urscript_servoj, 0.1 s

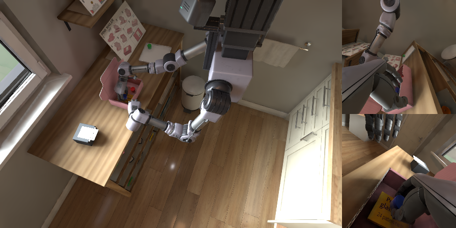R joints 52 -16 33 25 -71 -68, 642 -2 48, 0 0 -100, 27 96 0, 27, tips 15 25 124, 22 67 126, 5 69 125, -12 42 56, -28 39 51. L joints 13 6 107 62 -88 -73, 510 120 122, 33 -34 -88, -5 93 -38, 35, tips 15 -21 125, 23 -71 125, 5 -72 125, -13 -72 121, -33 -73 110. Torso joints 659. Base. Camera 144 721 1286, 10 -46 -88, -98 -18 -2
servoj([0.9157, -0.2740, 0.5835, 0.4292, -1.2366, -1.1898]) # right
rq_move(182) # right
set_thumb([0.015, 0.025, 0.124]) # right
set_index([0.022, 0.067, 0.126]) # right
set_middle([0.005, 0.069, 0.125]) # right
set_ring([-0.012, 0.042, 0.056]) # right
set_little([-0.028, 0.039, 0.051]) # right
servoj([0.2243, 0.1002, 1.8740, 1.0739, -1.5355, -1.2729]) # left
rq_move(161) # left
set_thumb([0.015, -0.021, 0.125]) # left
set_index([0.023, -0.071, 0.125]) # left
set_middle([0.005, -0.072, 0.125]) # left
set_ring([-0.013, -0.072, 0.121]) # left
set_little([-0.033, -0.073, 0.110]) # left
set_torso([0.659])
set_base([0.000, 0.000, 0.0000])

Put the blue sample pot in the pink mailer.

servoj([0.9173, -0.2711, 0.5624, 0.4361, -1.2155, -1.2018]) # right
rq_move(221) # right
set_thumb([0.016, 0.036, 0.122]) # right
set_index([0.022, 0.062, 0.124]) # right
set_middle([0.005, 0.063, 0.124]) # right
set_little([-0.027, 0.039, 0.052]) # right
rq_move(160) # left
set_thumb([0.015, -0.021, 0.124]) # left
set_index([0.022, -0.071, 0.125]) # left
set_middle([0.005, -0.071, 0.126]) # left
set_little([-0.033, -0.072, 0.110]) # left
